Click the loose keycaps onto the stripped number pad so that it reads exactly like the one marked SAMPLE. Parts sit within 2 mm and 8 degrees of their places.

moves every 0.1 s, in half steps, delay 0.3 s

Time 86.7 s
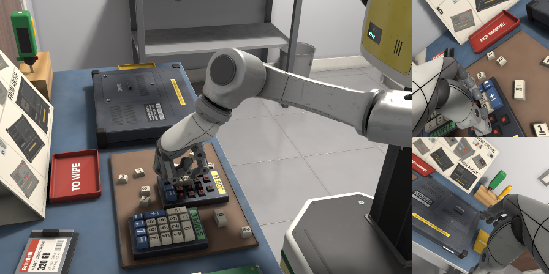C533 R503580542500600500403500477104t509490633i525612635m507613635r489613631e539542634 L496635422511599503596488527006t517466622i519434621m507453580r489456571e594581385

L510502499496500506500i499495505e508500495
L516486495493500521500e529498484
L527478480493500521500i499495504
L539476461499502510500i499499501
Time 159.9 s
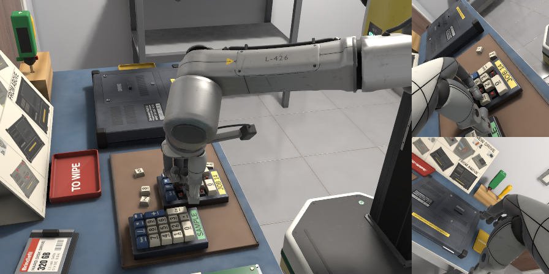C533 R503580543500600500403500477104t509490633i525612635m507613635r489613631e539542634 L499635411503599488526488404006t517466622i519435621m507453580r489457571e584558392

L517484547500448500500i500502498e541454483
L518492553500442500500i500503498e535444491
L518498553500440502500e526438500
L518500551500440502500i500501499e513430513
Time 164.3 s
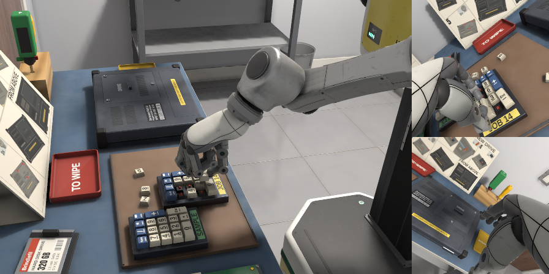C533 R503580542500600500403500477104t509490633i525612635m507613635r489613631e539542634 L505632419500600501597500523003t517463623i519435623m507452568r489454560e602546384

hold
hold
L500500502
L500500504
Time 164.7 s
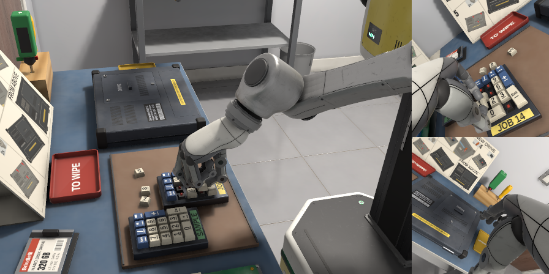C533 R503580542500600500403500477104t509490633i525612635m507613635r489613631e539542634 L504633415500600500596500527003t517463623i519435623m507452568r489453560e603547383

hold
hold
hold
Lt500492497i501506498
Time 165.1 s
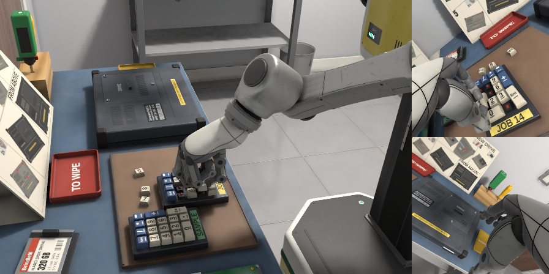C533 R503580542500600500403500477104t509490633i525612635m507613635r489613631e539542634 L504633416500600500596500527003t517463623i519435623m507452568r489453560e602547383

hold
L502502502
L502506502t500494498i501505498
L502506500t500498499i500502499
Lt500501500i500499500
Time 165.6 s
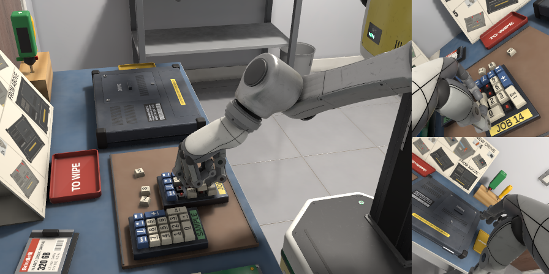C533 R503580542500600500403500477104t509490633i525612635m507613635r489613631e539542634 L504633416500600500596500527003t517463623i519435624m507452568r489453560e602547383

hold
Lt500501500i500498500
Lt500501500
L500498502t499503500i499497500
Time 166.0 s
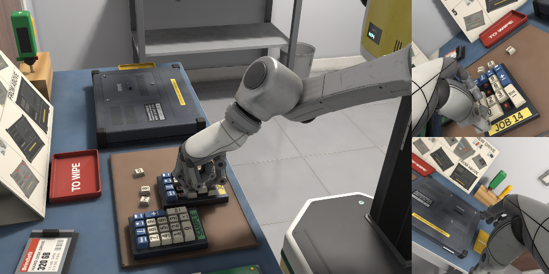C533 R503580542500600500403500477104t509490633i525612635m507613635r489613631e539542634 L504634416500600500596500527004t517464623i519435624m507452568r489453560e602548383

L500492502500500498500i499497500
L504486500501500492500
L516488499505500484500m500501504r500502503
L524492498505500480500i500501500m500502507r500503507
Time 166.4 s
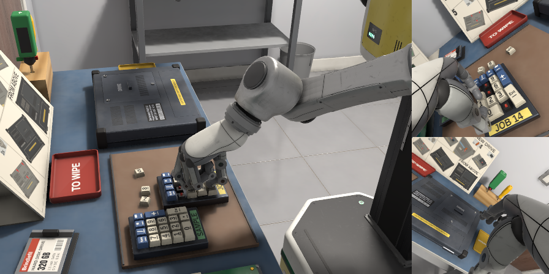C533 R503580542500600500403500477104t509490633i525612635m507613635r489613631e539542634 L504634416500600500596500527007t517465623i518433623m507452568r489453560e602548383

L518494499503500486500m500501509r500503507
Lm499500507r500501506
Lm499500505r500500504
Lr500500503
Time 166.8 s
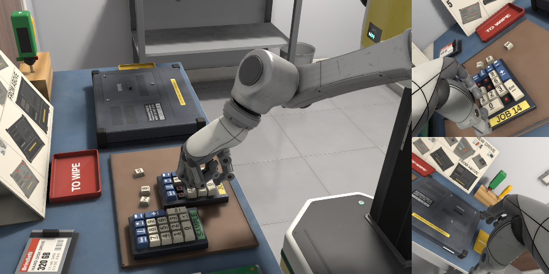C533 R503580542500600500403500477104t509490633i525612635m507613635r489613631e539542634 L507633415511599503596488527008t517467623i518431623m507453573r489456565e602544385

L502500500m500500502
L502514500
L502526500
L502520500
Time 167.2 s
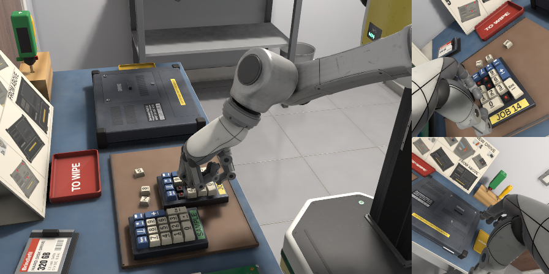C533 R503580542500600500403500477104t509490633i525612635m507613635r489613631e539542634 L508632415512599503596487527008t517467623i518432624m506454579r489457571e601543385

L504514502
Li499498503
Li499497504
L506510504500500500500
